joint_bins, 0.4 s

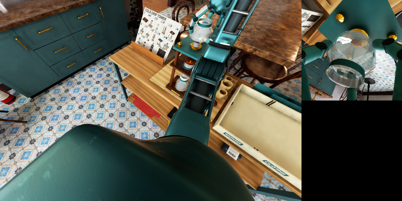R joints -11 80 79 18 -111 -165, 615 179 418, 2 31 -95, -96 -26 -11, 79, tips 0 -47 152, 43 25 152, -40 23 152. Torso joints 570. Base. Head 38 59. Camera 84 42 670, 41 32 -85, 62 -79 0

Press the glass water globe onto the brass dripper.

128 125 131 128 128 128 112 128 123 131 134 133 133 122 131 132 128 128 128 128 128 128
